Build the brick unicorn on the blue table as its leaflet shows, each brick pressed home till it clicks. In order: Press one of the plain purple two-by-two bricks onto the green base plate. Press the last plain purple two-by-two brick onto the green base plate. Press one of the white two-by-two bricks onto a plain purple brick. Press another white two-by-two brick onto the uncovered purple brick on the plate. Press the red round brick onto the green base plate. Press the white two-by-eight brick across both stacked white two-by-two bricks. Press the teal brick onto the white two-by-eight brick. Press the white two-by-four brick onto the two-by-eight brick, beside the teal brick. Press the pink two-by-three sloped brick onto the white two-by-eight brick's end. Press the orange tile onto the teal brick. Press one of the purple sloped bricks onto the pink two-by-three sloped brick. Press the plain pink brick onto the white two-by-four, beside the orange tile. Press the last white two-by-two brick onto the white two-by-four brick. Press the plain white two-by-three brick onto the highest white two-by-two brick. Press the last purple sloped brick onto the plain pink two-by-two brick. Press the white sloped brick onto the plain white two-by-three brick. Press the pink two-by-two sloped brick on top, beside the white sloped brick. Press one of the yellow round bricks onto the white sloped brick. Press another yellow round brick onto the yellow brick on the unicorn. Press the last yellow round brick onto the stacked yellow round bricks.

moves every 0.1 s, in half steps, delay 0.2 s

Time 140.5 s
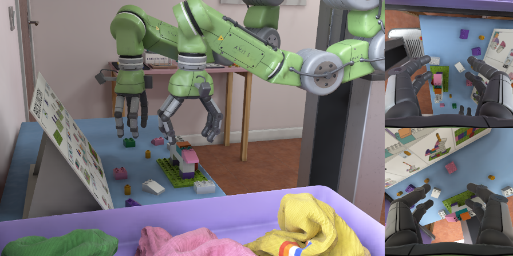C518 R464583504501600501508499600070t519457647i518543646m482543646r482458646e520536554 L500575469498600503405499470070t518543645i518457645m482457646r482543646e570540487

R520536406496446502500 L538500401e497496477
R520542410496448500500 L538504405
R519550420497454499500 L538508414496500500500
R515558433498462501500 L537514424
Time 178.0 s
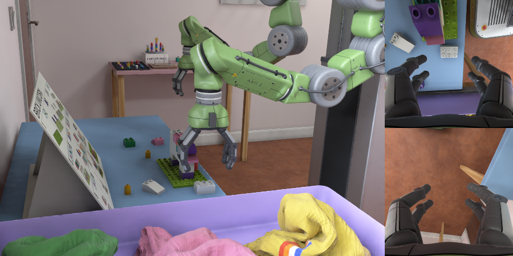C518 R501593674500600500413500451070t518457647i518544647m482543647r482457646e554558626 L511600488501600501598499521086t519551646i518449647m482449647r482551647e582553510

L502516499e505500502
L503506501
hold
hold
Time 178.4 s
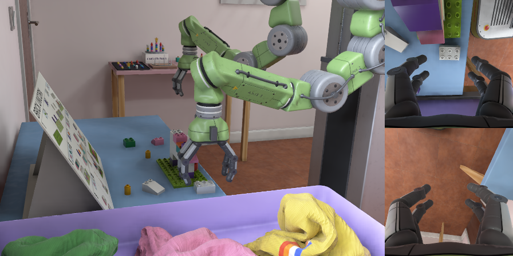C518 R501593674500600500413500451070t518457647i518544647m482543647r482457646e554558626 L511606487501600500597499523086t519551646i518449647m482449647r482551647e583556510

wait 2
L501512502t500494500i500506500m500506500r500495500
L501524502501500502500t500488500i500511500m500511500r500489500
L503528501t500488500i500512500m500512500r500488500
L503524501i500512500m500512500r500488500
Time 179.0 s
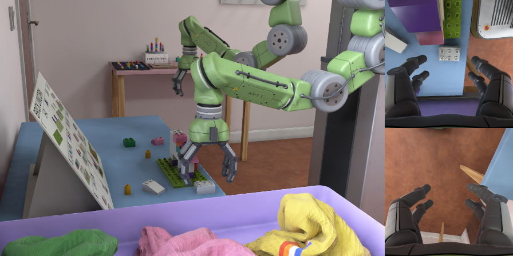C518 R501593674500600500413500451070t518457647i518544647m482543647r482457646e554558626 L511607487501600500597500523084t519550646i518450647m482451647r482550647e583556510

L503518501t500496500i500512500m500512500r500488500
L502512499t500492500i500512500m500512500r500488500
Lt500489500i500512500m500512500r500488500
L502502499t500488500i500512500m500512500r500488500
